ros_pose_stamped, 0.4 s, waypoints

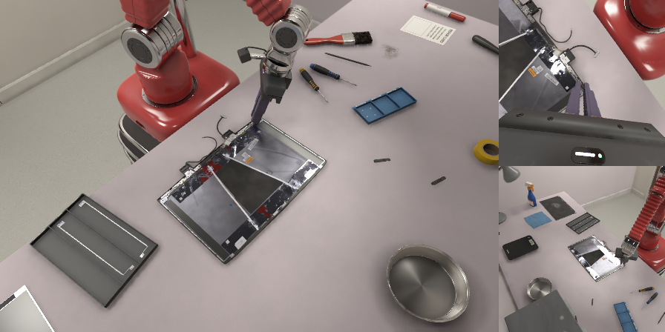R 337 57 27, -23 -21 -95, -68 73 1, 8. Camera 798 -412 720, -43 39 -82, 74 67 -6
pose: {position: {x: 0.3371, y: 0.0570, z: 0.0269}, orientation: {x: 0.362, y: -0.919, z: 0.054, w: 0.149}}
gripper: {position: 0.0084}

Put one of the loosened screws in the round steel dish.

pose: {position: {x: 0.3369, y: 0.0561, z: 0.0201}, orientation: {x: 0.365, y: -0.918, z: 0.058, w: 0.145}}
gripper: {position: 0.0092}
